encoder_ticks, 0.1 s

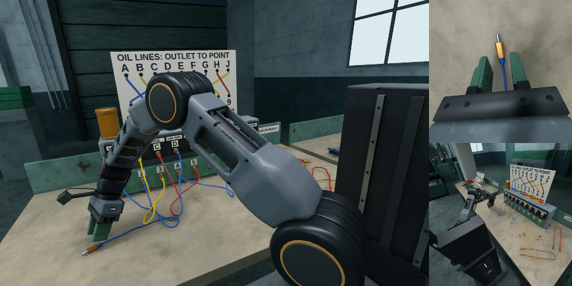R joints 60 45 86 34 50 -102, 400 -424 47, 40 16 -90, 34 -94 -1, 31. Torso joints 499. Base. Camera 294 177 452, -38 -87 -30, -91 42 -5
2728,2561,3023,2430,2622,890,31,499,0,0,2048

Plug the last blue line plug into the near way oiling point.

2717,2581,3015,2437,2608,887,31,499,0,0,2048
